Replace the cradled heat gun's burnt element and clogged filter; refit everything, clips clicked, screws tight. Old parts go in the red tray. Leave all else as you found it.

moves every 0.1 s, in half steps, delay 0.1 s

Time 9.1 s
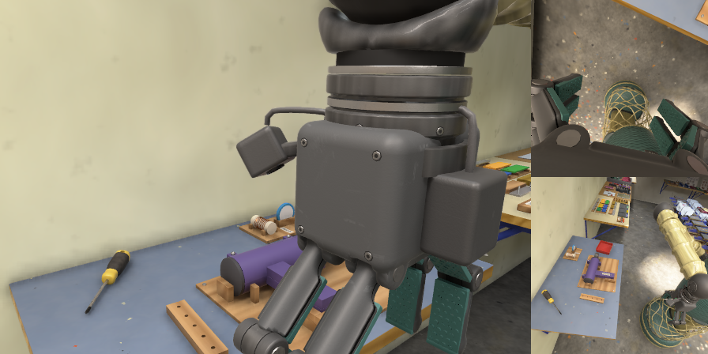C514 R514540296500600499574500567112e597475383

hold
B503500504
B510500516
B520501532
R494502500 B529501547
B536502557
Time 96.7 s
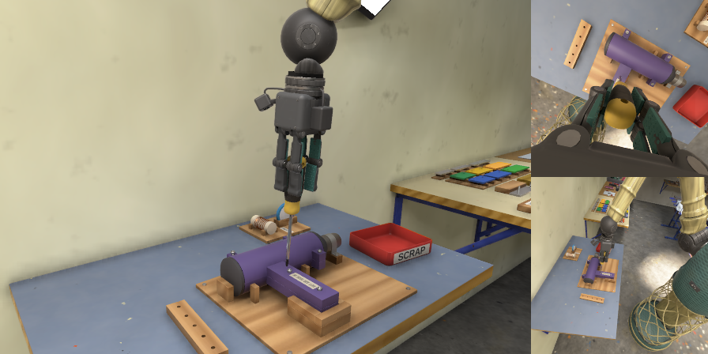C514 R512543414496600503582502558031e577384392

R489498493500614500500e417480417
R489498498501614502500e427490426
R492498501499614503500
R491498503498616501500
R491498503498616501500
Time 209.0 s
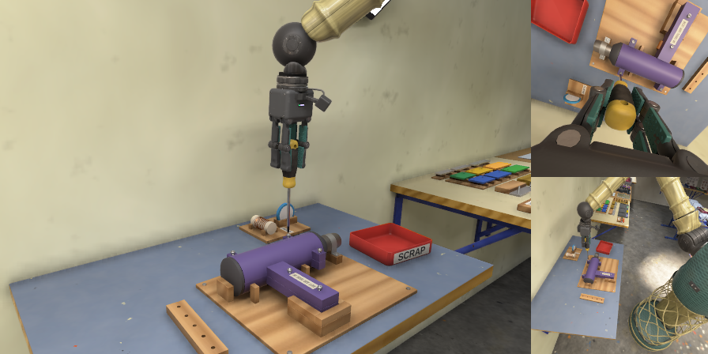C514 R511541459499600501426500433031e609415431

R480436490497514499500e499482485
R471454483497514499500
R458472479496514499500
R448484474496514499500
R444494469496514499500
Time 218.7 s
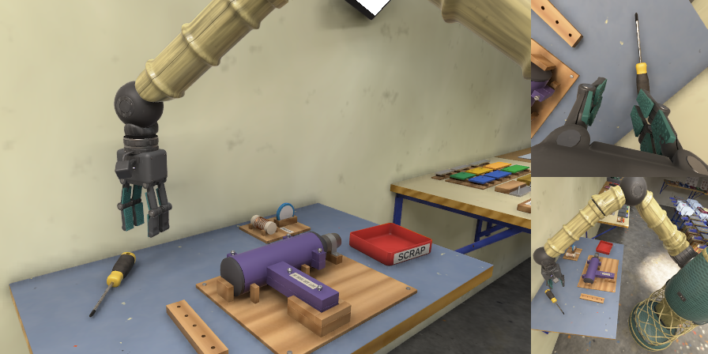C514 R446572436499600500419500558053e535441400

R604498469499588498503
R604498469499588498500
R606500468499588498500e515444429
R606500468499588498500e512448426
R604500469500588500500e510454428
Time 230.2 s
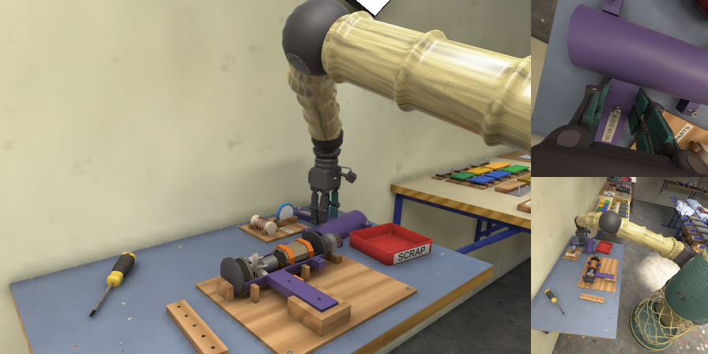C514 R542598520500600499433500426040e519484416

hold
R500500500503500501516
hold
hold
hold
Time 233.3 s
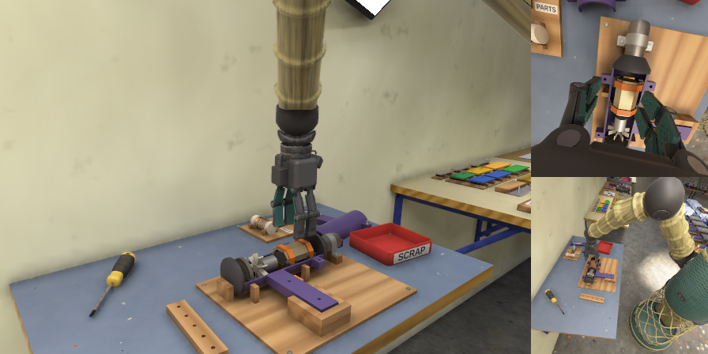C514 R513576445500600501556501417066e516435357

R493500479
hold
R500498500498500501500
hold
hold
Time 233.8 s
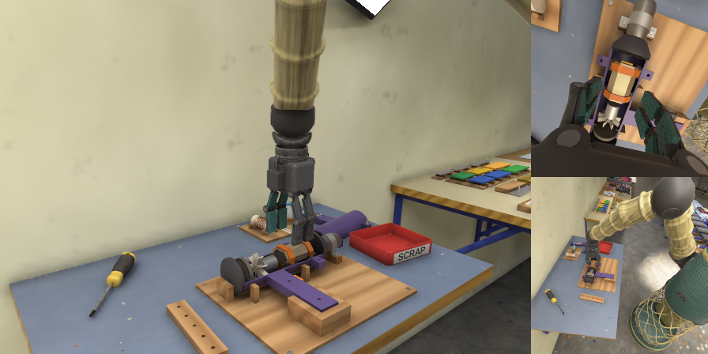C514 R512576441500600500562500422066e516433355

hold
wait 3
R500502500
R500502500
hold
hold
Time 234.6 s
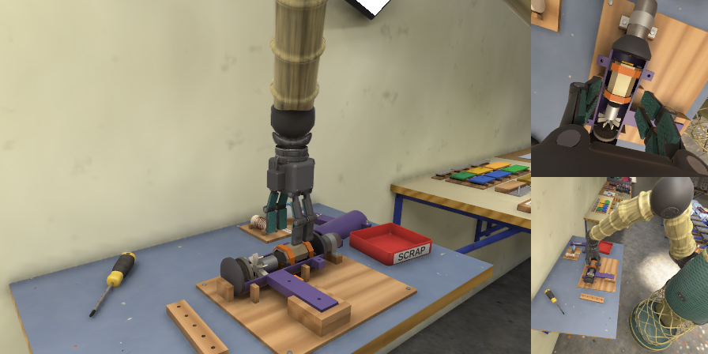C514 R512576441500600500562500422066e516434356

R501512502
R501524504
R501532504
R501532502
R500528500
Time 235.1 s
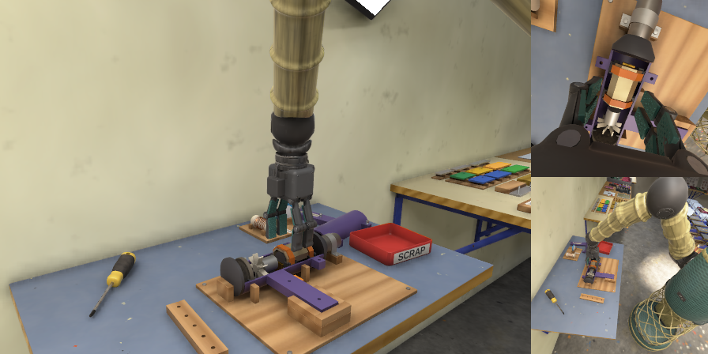C514 R512582442500600500562500421066e515436360

R499524498
R499518498
R500512500
hold
hold
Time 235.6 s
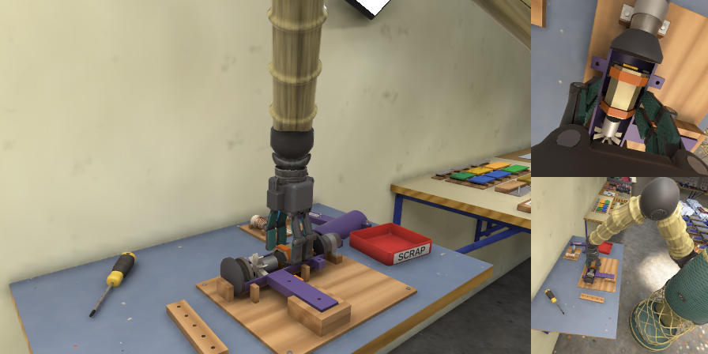C514 R512587442500600500562500422066e515438363

hold
R502502499
R502504499
R501508497499498498500
R499508498
R499508498500500500500
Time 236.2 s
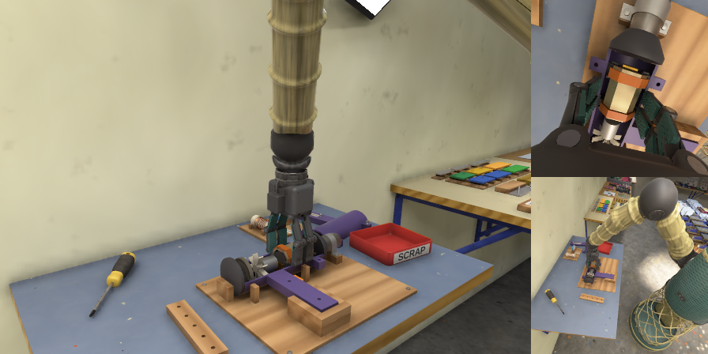C514 R512588442501600500563499422066e514439364

R500500500
hold
hold
hold
R499500498
hold
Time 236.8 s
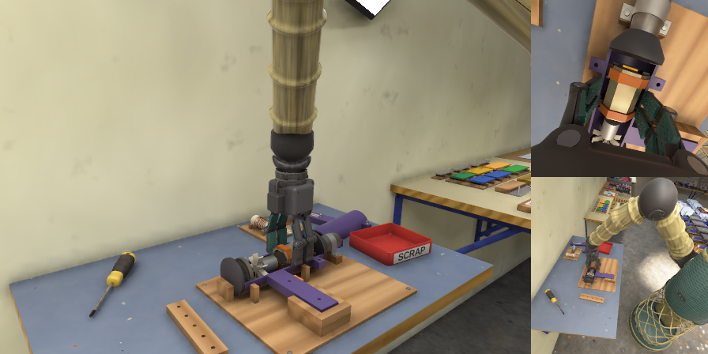C514 R512588442500600500562500422066e514439364

R499496498
R499488498
R500486500500500500460
R500492500500500500460
R500498500500500500460
R498500501500500500490
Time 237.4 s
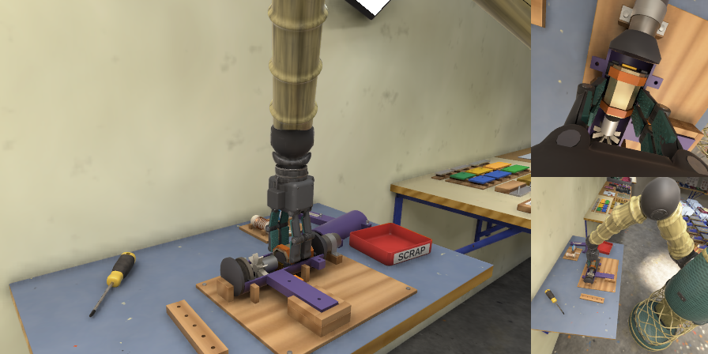C514 R512586442501600499563499422053e515438362

R498500501503500501490
R498500501503500501490
hold
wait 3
R498496501
R498494501
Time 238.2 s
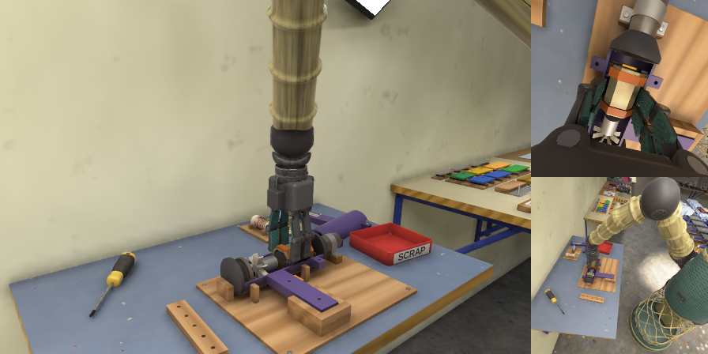C514 R512586442501600500563499422053e515438362

R498490501
R500490500
R500490500
R500490500
R500488500
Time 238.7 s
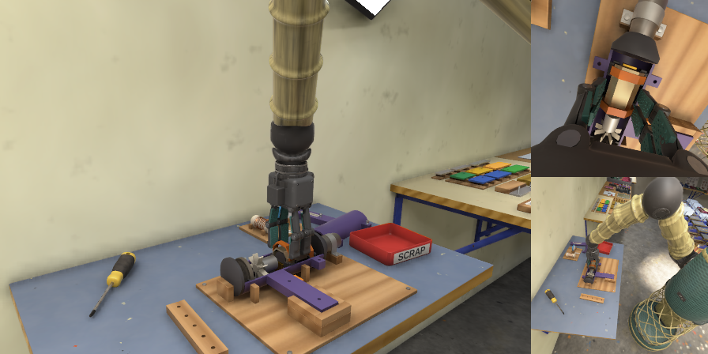C514 R512583442500600501563500422053e515436361

R501488497
R501486497
R499484498
R500476500
R502470495
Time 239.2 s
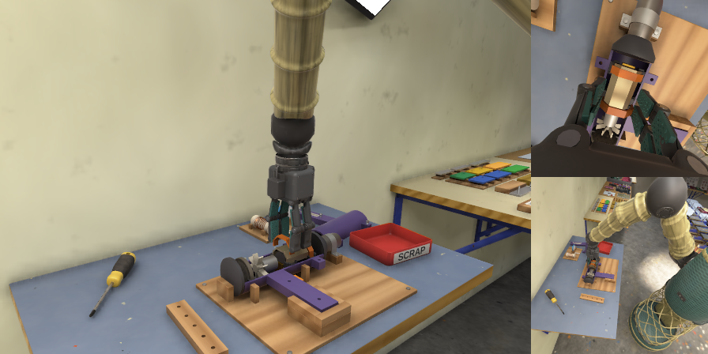C514 R512579442500600500563500422053e516434358

R519472476
R539480454
R554490436e526466465
R561496427e528466465
R562504425497500499500
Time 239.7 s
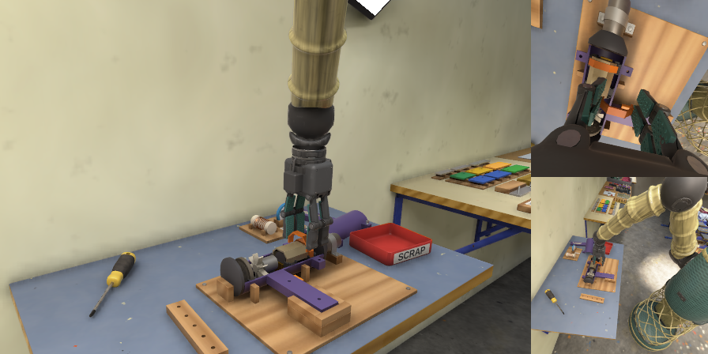C514 R523575430500600501563501422053e523426350

R560510430
R548530444
R531550463
R517570481
R506576494
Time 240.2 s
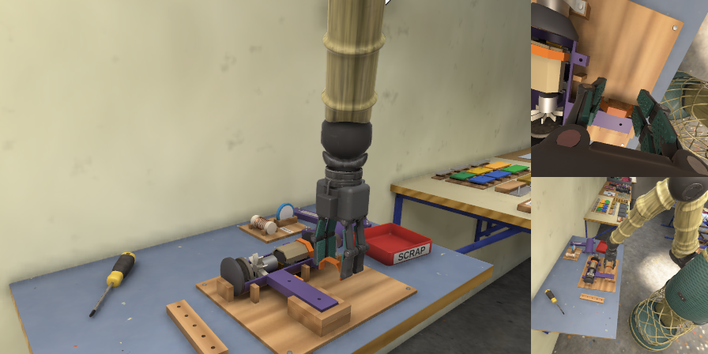C514 R534585417500600500563500422053e528423357

R501556497e496524559
R499530498
R499514498
R499510498
R500508500
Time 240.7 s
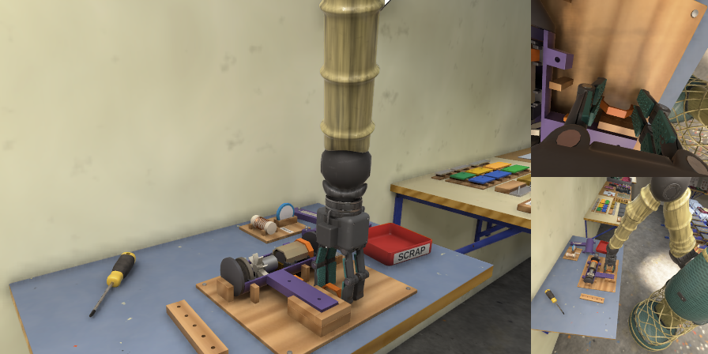C514 R534594416500600500563500422053e528427367

hold
R500502500
hold
hold
R500500500
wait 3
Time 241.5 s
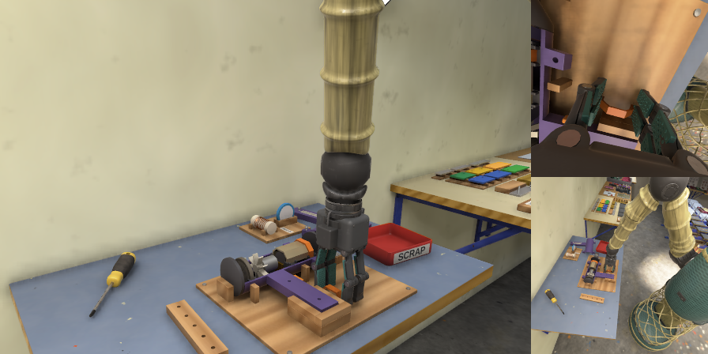C514 R534594417500600500563499422053e528427367

R500500500500500500510
hold
hold
hold
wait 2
R500494500
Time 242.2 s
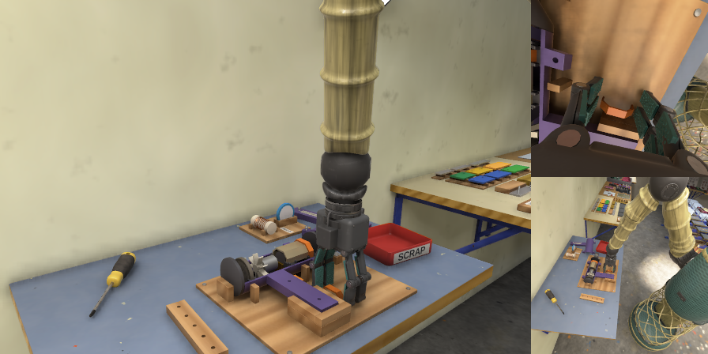C514 R534595417500600500563499422063e528427367

R500488500
R499476498
R499464498500500500503
R498442501
R496428508
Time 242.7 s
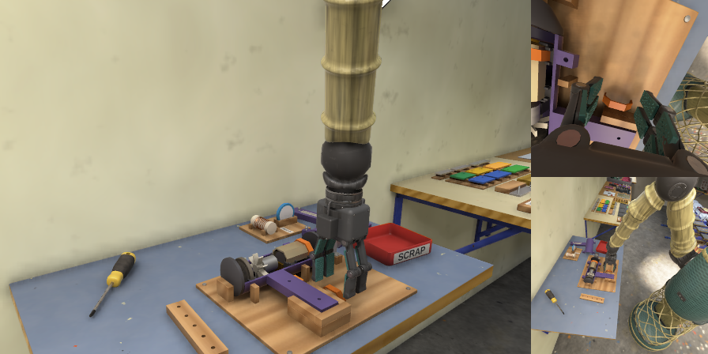C514 R534586417500600500563500422066e528424358

R484434527
R471454551
R458480572
R450496586
R450500586e466540536
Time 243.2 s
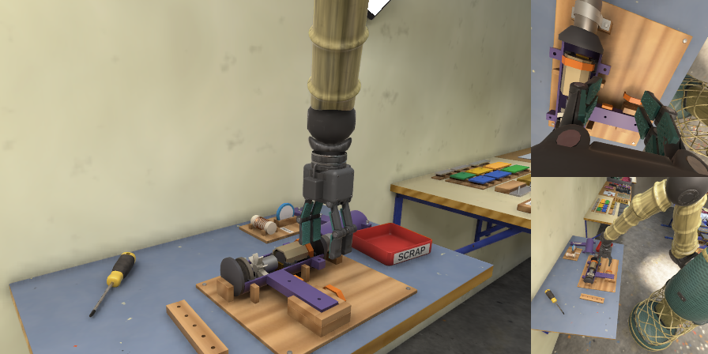C514 R525576432501600499562499422066e524426354

R454500578503500501500e470538534
R464500560e480526528
R476500540
R490498519
R498498505
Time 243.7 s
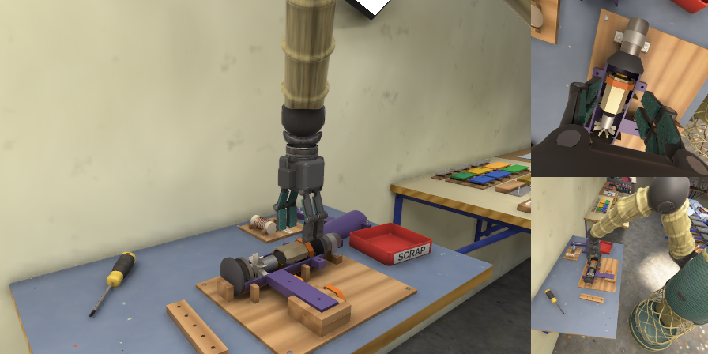C514 R517576446500600500563500422066e519433360

hold
hold
hold
R500510500
R499520498
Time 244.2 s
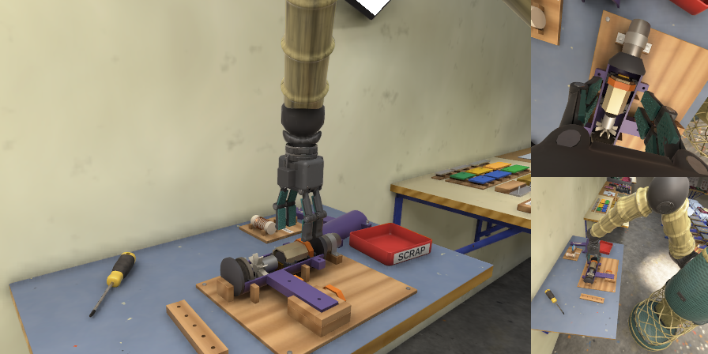C514 R517577446500600500562500422066e519433361

R499526498
R500528500
R500524500
R499520498
R499516498
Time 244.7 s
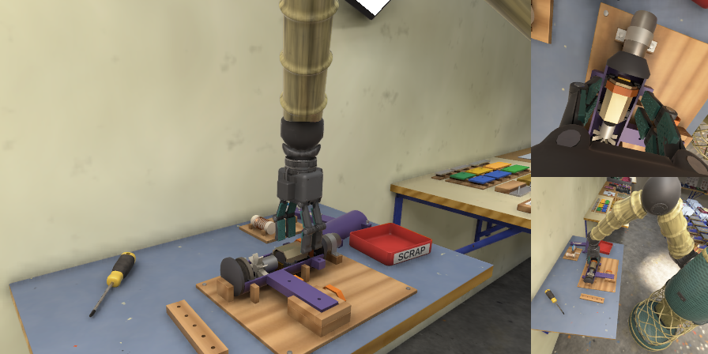C514 R517583446500600500563500422066e518436365

R500514500
R500508500
R500504500
hold
R499500498500502500460
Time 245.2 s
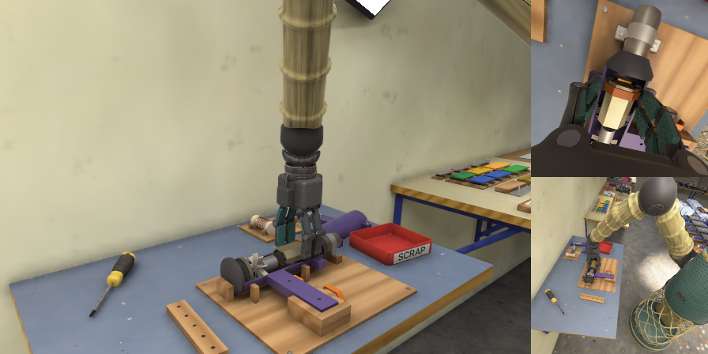C514 R517586446500600500562500422066e517437367

R499500498500502500460
R499500498500500500460
R500500500500498500490
R500500500500500500490
R500500500500500500490
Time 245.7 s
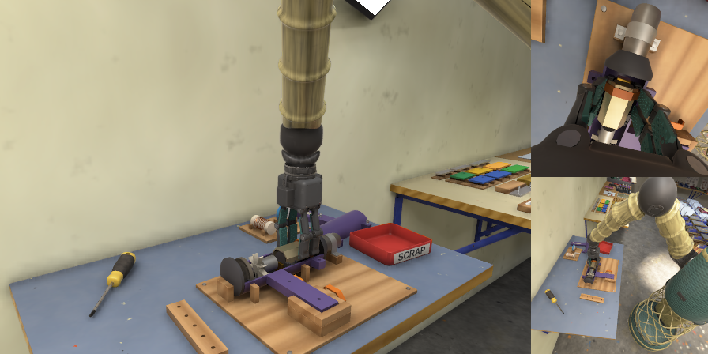C514 R517586446500600500562500421053e517437366

hold
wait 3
R500496500
R500494500
R500490500
R499490498
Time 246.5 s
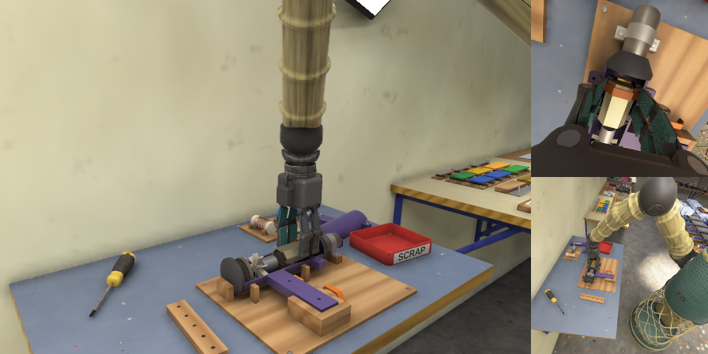C514 R517585446500600500562500422053e517436366

R499490498
R502490499
R502490499
R500488500
R500486500
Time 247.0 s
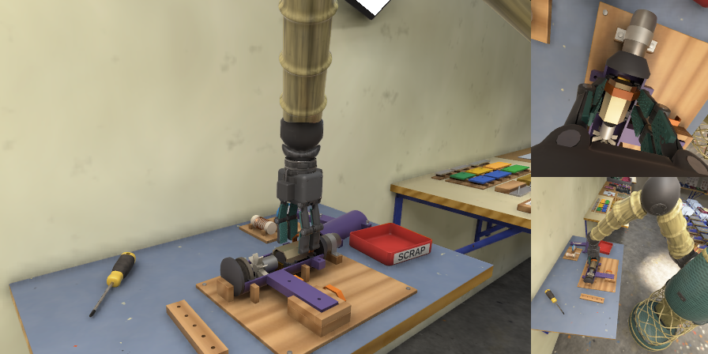C514 R517582446500600500562500422053e518435364

R499482498
R499476498
R504470494
R522474477
R541482455e521470469
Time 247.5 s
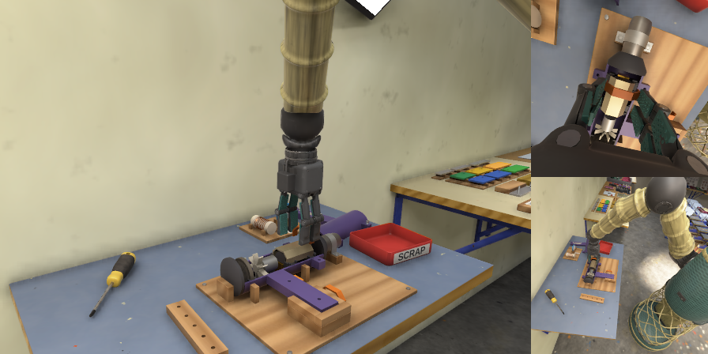C514 R518576445500600500562500422053e520431360

R557490439e527466469
R564496430e532462471
R566504430e535464479
R561512433e535470490
R548530449e526484514
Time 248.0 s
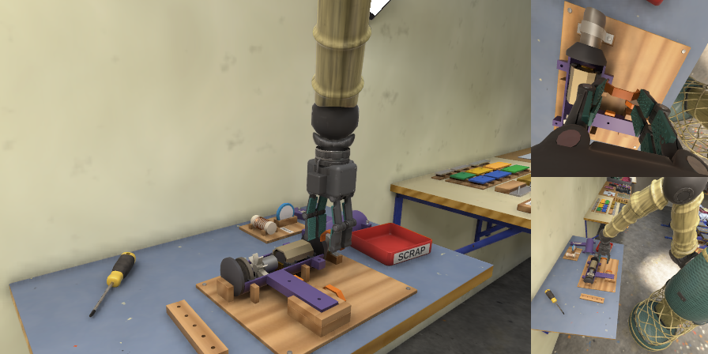C514 R534575428500600500562500422053e529422354

R534550464e517500541
R517570481e507516568
R506574494500500500500e504524582
R502556499e504522564
R500532500e506512540
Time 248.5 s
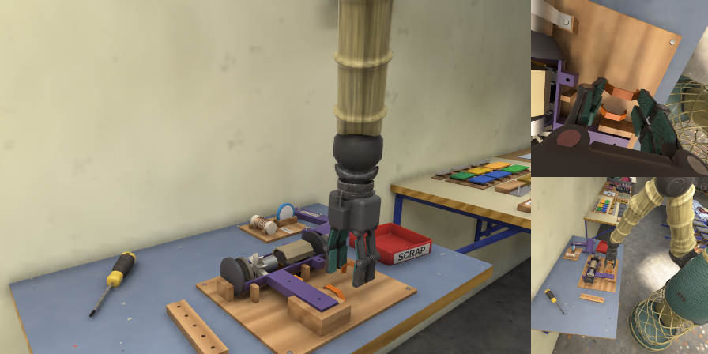C514 R540591421501600500562499422053e532425370

R499514498e506506521
R499508498e505502513
R500506500e503504508
R500504500e500502506
Re503500508
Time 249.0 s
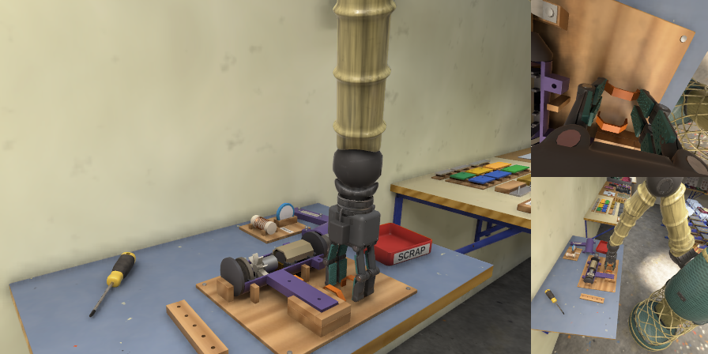C514 R540594422500600500562500422053e532426373

hold
hold
R500500500
hold
hold
hold
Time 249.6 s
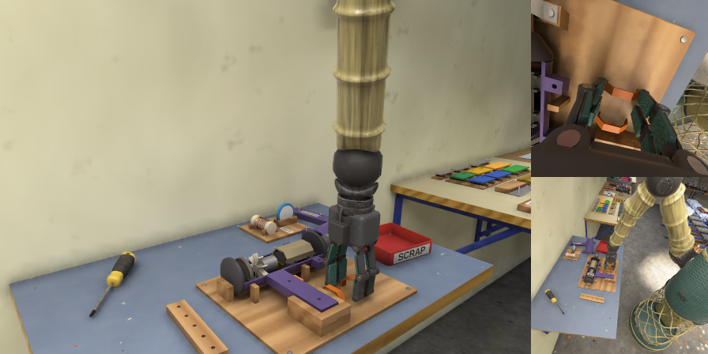C514 R540594422500600500562500422053e532426373

R499500498500500500510
hold
R500500500
hold
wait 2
R499494498
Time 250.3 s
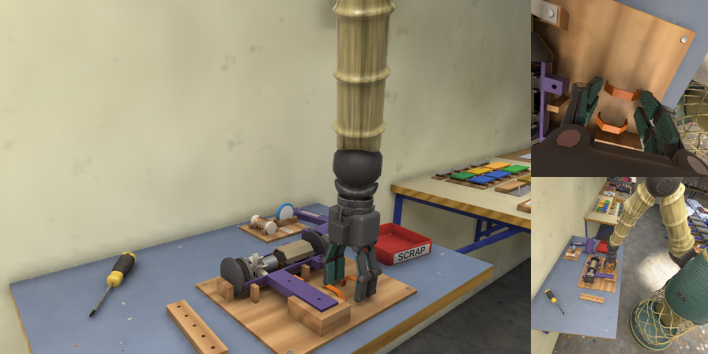C514 R540594422500600500562500422063e532426374

R499488498
R499478498
R500464500
R499442503
R493428505500500500496
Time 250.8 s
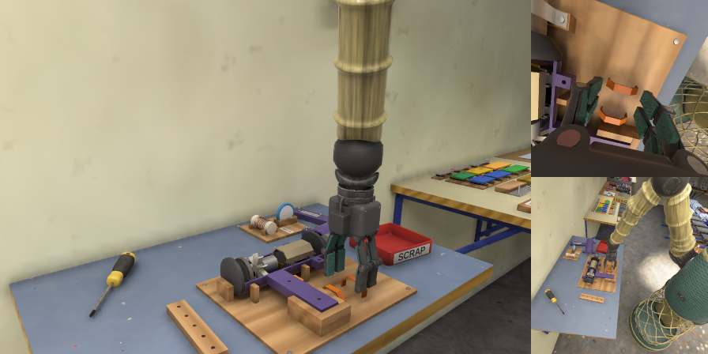C514 R540586422500600500562500422063e532423364

R475436520
R455456540
R436480559
R426496567
R426500565e456542514
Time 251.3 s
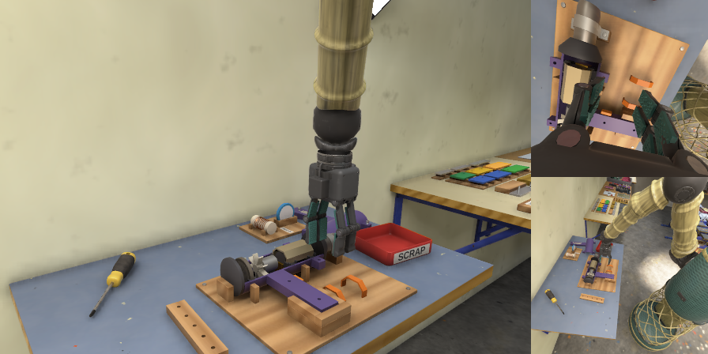C514 R527576433500600500562499422059e524426356

R432498558e461538516
R448498544e474528516
R465500532e486518514
R484500514e496508506
R495500504e501502502
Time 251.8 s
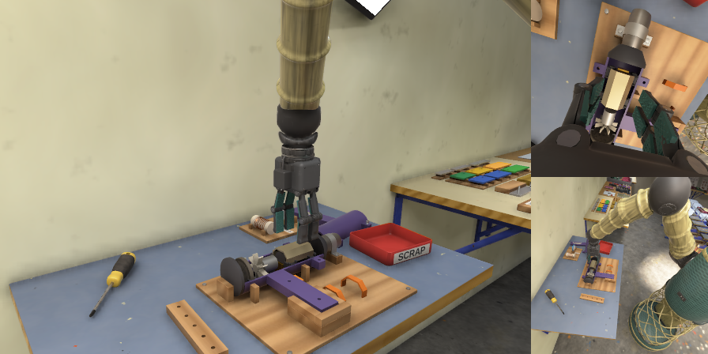C514 R515576444501600500562499422059e518433359

Re503498501
hold
hold
hold
R499508498
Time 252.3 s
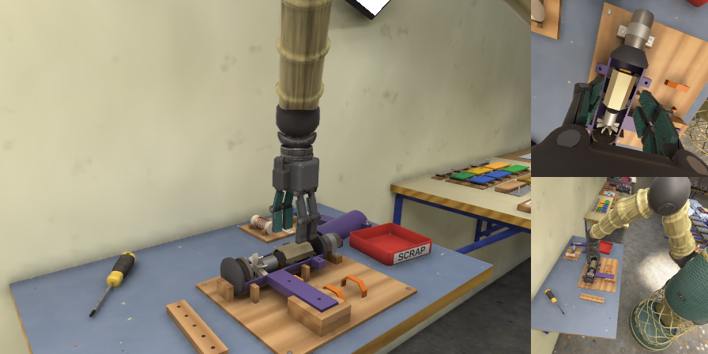C514 R514576444500600500562500422059e518433359

R499520498
R500528500
R500528500
R500524500
R499522498
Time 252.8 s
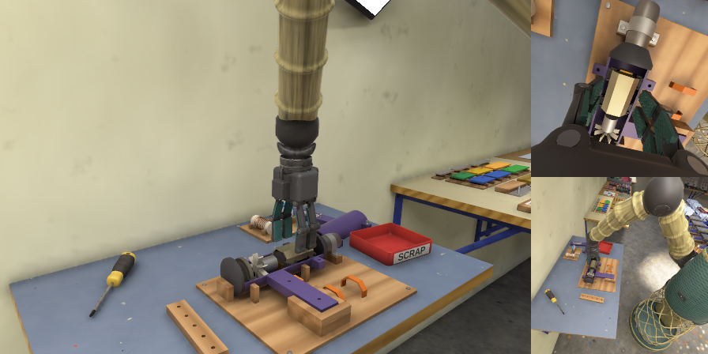C514 R514583444500600500562500422059e517436363

R499518498
R500512500
R500506500
R500504500
hold
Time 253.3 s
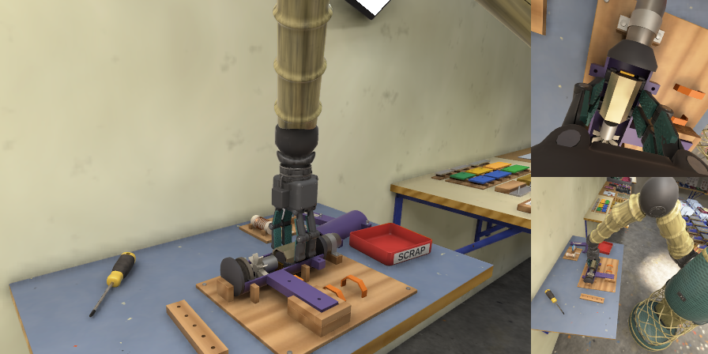C514 R514586444500600500562500422059e516437365

hold
R501498497501500502484
hold
R500500500500500500500
hold
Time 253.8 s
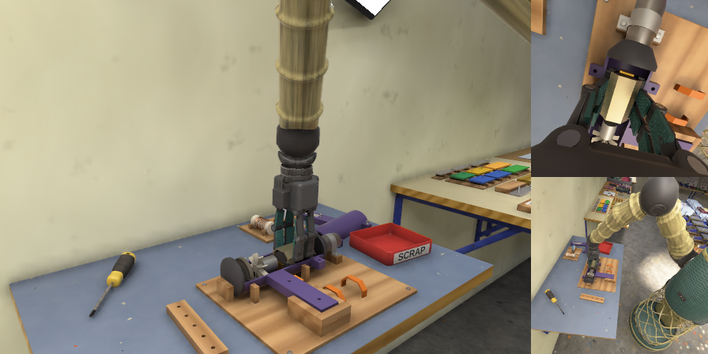C514 R514586444500600500562500422047e517437365

R500500500
R501500497500500500496
hold
hold
hold
R500498500
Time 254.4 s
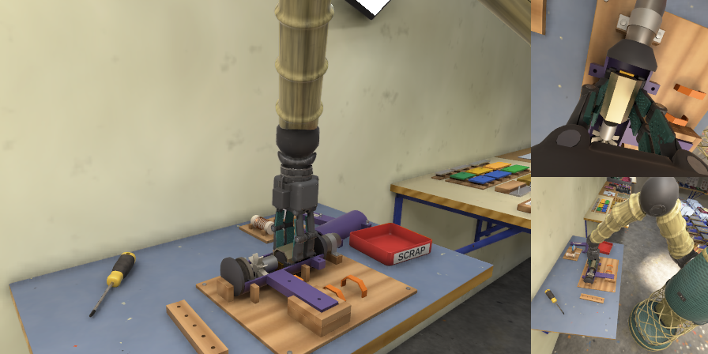C514 R514586444500600500562500422047e517436365

R500494500
R500486500
R500478500e498496484
R500472500
R503468497
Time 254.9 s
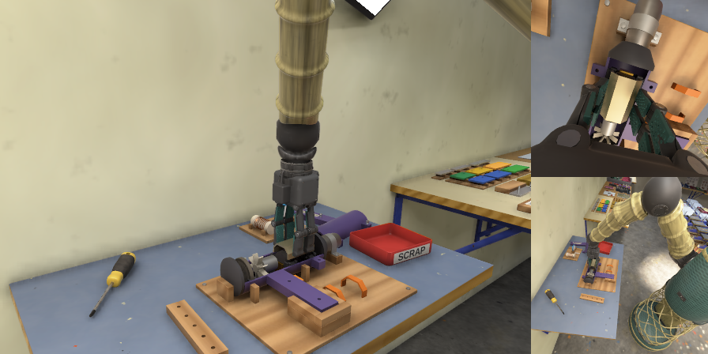C514 R514582444500600500562500422047e517435362

R519464493
R538462488
R563474481
R586492473
R596500472
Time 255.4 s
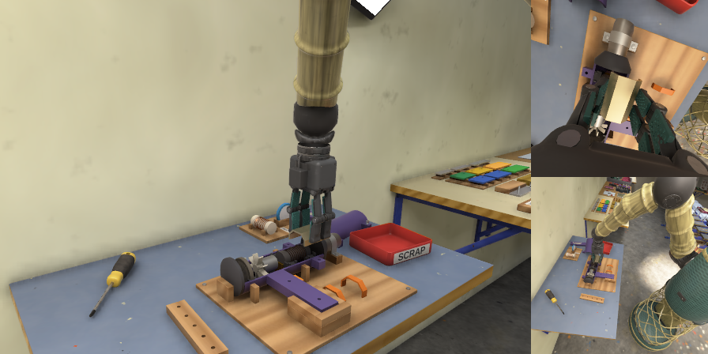C514 R527575440499600500562501422047e525427360

R596500472e544470516
R592504473499500498500
R584512474
R565530481
R546550486
